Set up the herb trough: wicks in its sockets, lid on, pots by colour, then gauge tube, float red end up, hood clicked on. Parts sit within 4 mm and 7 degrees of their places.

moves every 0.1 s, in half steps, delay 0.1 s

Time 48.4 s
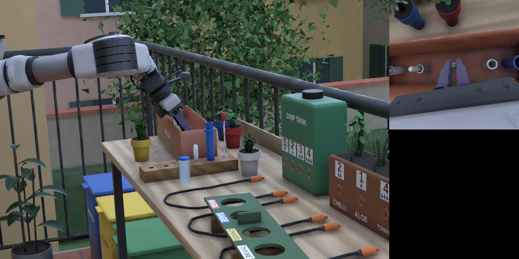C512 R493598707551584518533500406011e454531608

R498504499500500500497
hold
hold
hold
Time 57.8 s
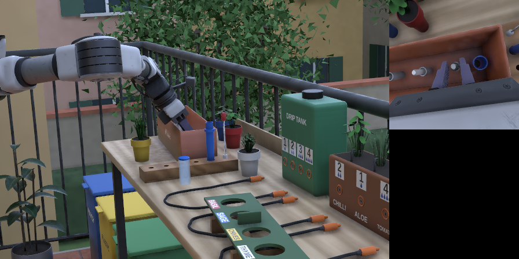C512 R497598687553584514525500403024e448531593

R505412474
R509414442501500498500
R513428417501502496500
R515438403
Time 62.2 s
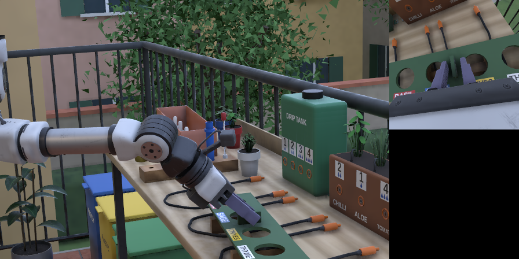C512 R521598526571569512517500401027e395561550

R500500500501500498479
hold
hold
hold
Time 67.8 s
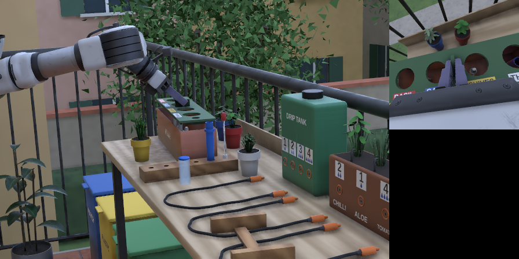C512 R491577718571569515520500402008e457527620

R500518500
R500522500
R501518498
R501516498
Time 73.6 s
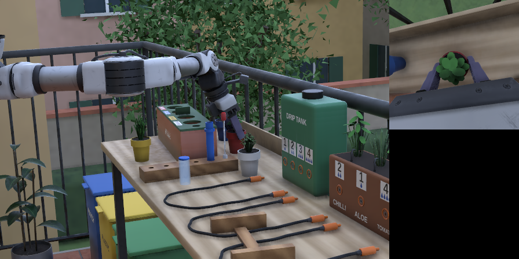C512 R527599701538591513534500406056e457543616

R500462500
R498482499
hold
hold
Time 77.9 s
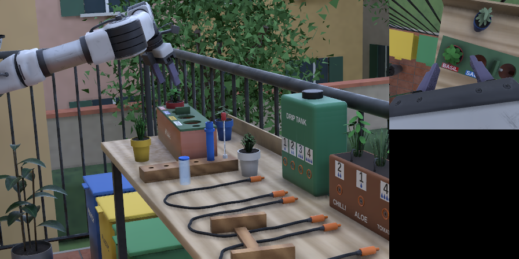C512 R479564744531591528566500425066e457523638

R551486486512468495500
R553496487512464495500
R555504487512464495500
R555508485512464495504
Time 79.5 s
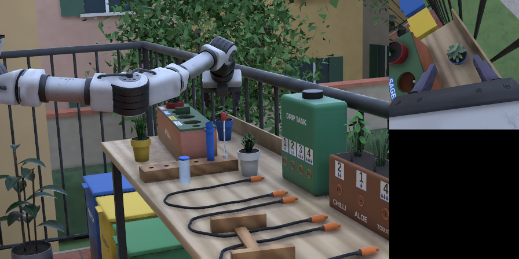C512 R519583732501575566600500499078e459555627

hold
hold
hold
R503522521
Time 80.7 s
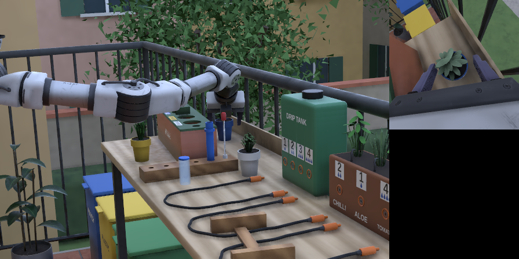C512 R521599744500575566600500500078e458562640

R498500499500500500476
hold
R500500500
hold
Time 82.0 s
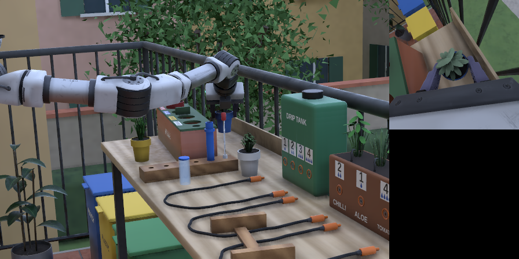C512 R520593744500575566600500500056e459559639

hold
R486458492500504500500
R469418486500506500500
R456394480501506498500e503466447
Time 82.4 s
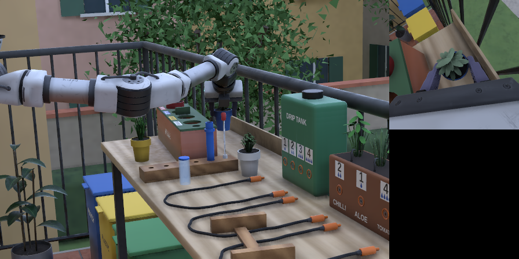C512 R519588743501575566600500498056e459558638

R446402478500506500500e499470446
R435418473500508500500e498470437
R424434468502512501500
R408452464502514501500
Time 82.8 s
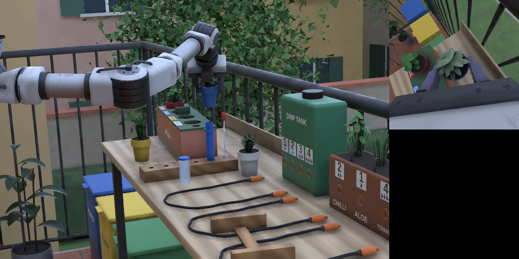C512 R507570738506575566600499493056e459551626

R403470460499514502500
R415500468499512502500
R440528476499508502500
R468550488
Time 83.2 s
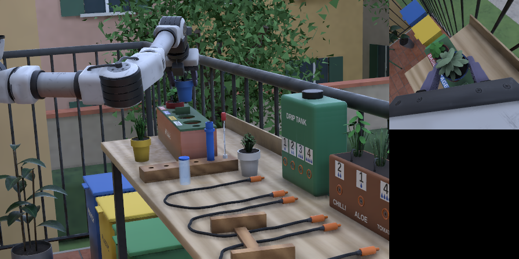C512 R489566731512575565599499483056e456548611

R489560495
R498560501
R499558502
R500546500
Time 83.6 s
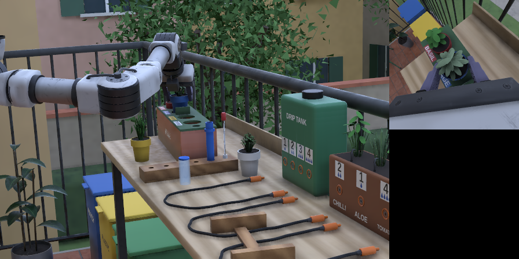C512 R487578730511575565598500482056e455553608

R500532500
R500516500
R500506500
hold
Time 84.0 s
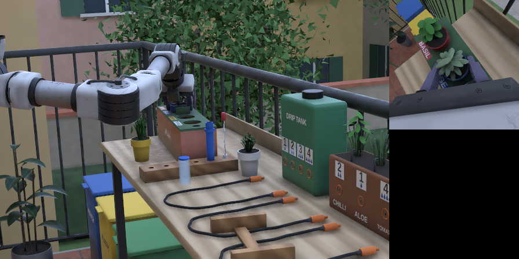C512 R487584730512575565598500483056e454557607

hold
hold
R500498500500502500510
hold
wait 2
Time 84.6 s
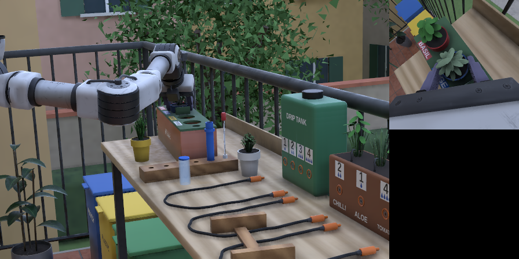C512 R487584730512575565598500482060e454557607

hold
hold
R498490491
R496470474
R487454455500502500500
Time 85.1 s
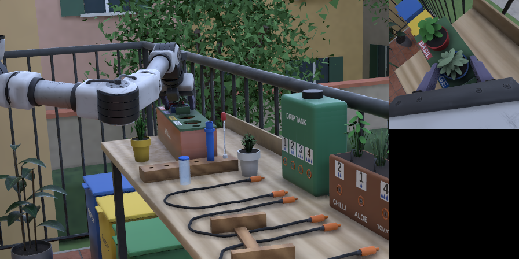C512 R487583729512575565598500482066e454557607

R474452442500504500500
R458460431498510501505
R448466422496516501500
R437472416493520502508
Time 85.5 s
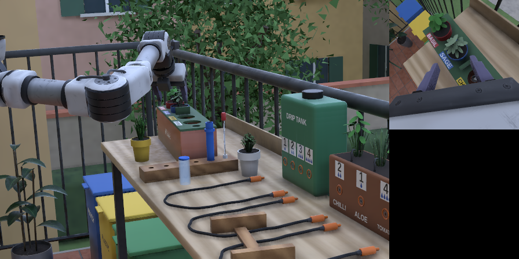C512 R480574717515576564597500477066e450553597

R434474411493524502500
R434484413493524502508
R439496418495522503500
R443512425495518503500e448504439
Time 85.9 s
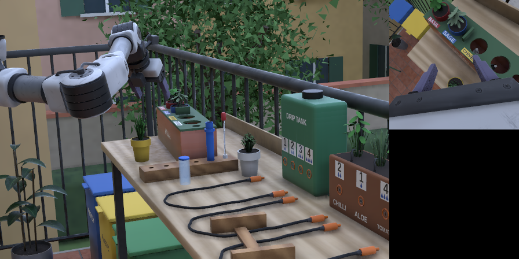C512 R467569700524578558592500462077e441547581

R448524431495516503500
R449538435495514503500
R450546437495512503500
R461540453498508501500
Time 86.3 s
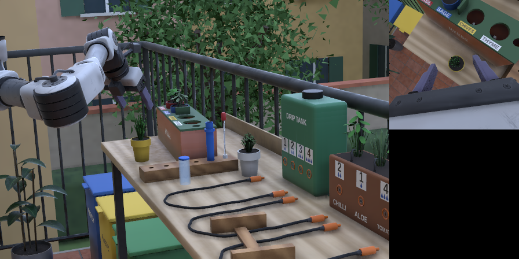C512 R457575686529580552587500452077e430549569

R482522475
hold
hold
hold
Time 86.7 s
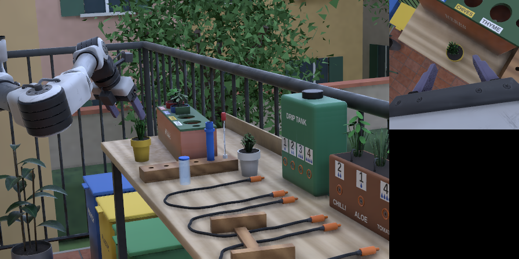C512 R453579681530581551586500449077e423552564

R509522515
R517546529
R521560539
R521558539
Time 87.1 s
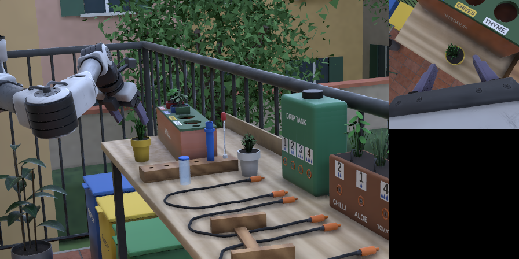C512 R455585685530581551586500450077e426554566

R519552532
R514548526
R510544517
R505538512
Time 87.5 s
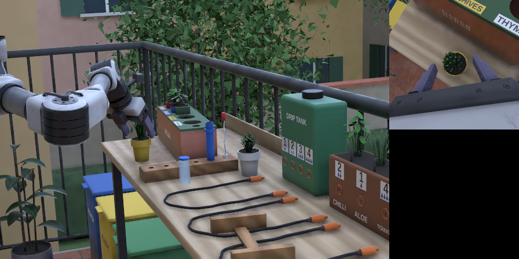C512 R459596691530581551586500450077e431559571

R505522505
R501508502
hold
R498500499500500500477
hold
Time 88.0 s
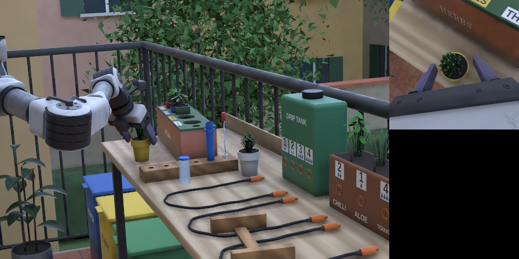C512 R460600692530581551586500449077e432562573

hold
hold
hold
hold
R500496500
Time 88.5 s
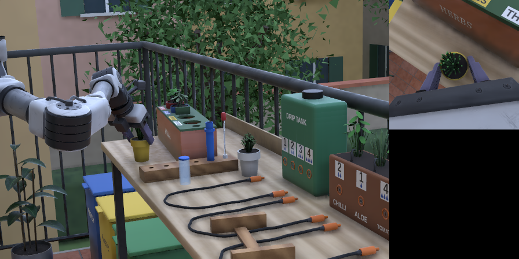C512 R459600692530581551586500449056e432562573

R500476500
R500458500500500500497
R500464500
R500484500
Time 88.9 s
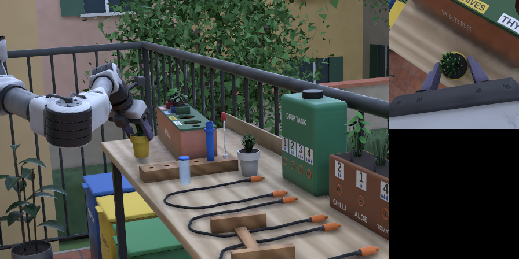C512 R459596692530581551586500449056e432560573

hold
hold
R517458506500498500500
R533416515500496500500
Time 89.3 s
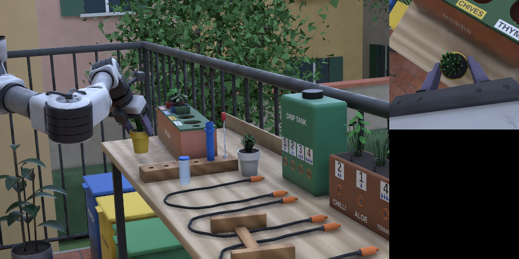C512 R459594692530581551586500449056e433559573

R546392520500494500500
R550396523500492500500
R557404527500490500500
R564418533500488500500
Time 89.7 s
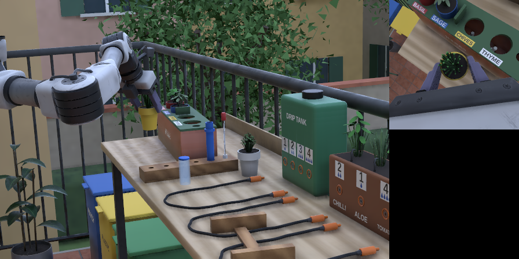C512 R467575696528581552588500453056e438548578

R577442538500486500500
R586470543500486500500
R582514542500488500500
R570552535500492500500
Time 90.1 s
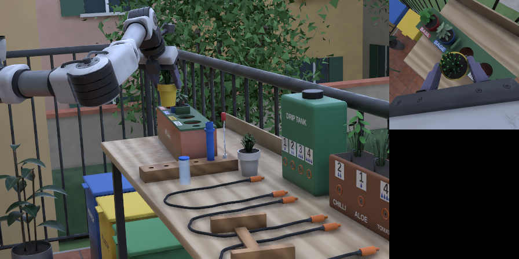C512 R482562703522581554592500461056e446542588

R542570521501496498500
R518568509501498498500
R503562503
R500560500
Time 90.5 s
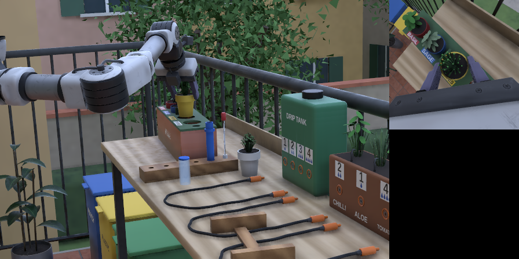C512 R492573708520581555594500465056e449548593

R498550499
R498534499
R498516499
R500506500
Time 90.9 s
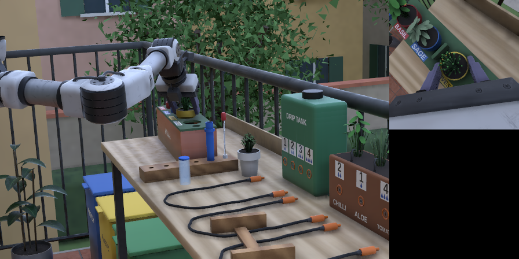C512 R492583708521581555594500465056e448553593

hold
hold
R500502500500500500510
hold
hold
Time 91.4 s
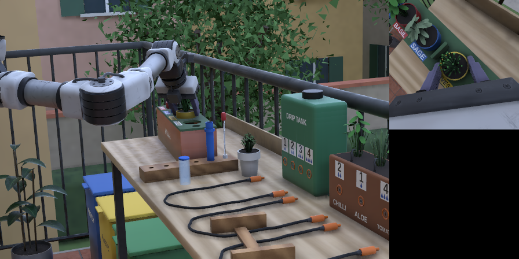C512 R492584708521581555594500465056e448554592

hold
R496488491
R492466475
R490440466
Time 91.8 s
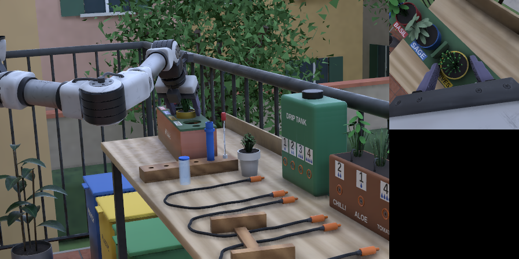C512 R491583707521581555594500465066e448554592

R491422471e492468483
R499416473500504500500e493466486
R511420466500510500500
R529438445502518499503
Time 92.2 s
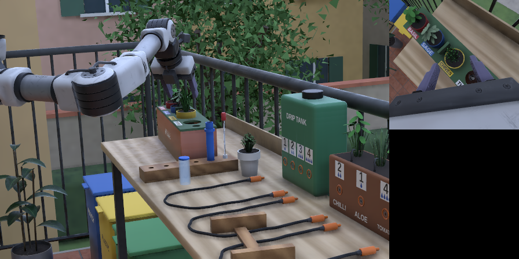C512 R490567701522581555593500463066e446548588

R543462420505528497500
R553488398505536495505
R555504390505540495500
R558512389505540495500
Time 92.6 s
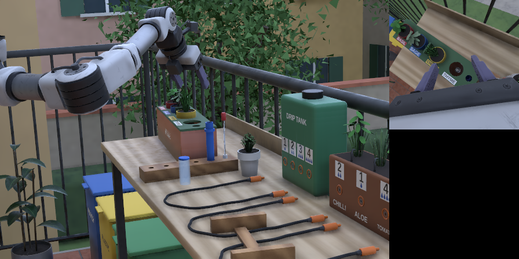C512 R499561684534578552584499446071e440544579

R557514391505538495500
R555514390505538495504
R555514390503538495500
R555518392503538495500
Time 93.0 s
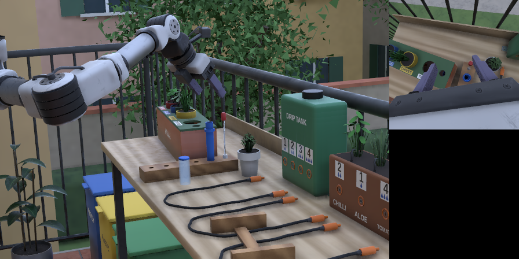C512 R510563662550575543566499425075e430547569

R551526400503536495500
R543538414505530497503
R532554434502524499500
R522570456502516499500
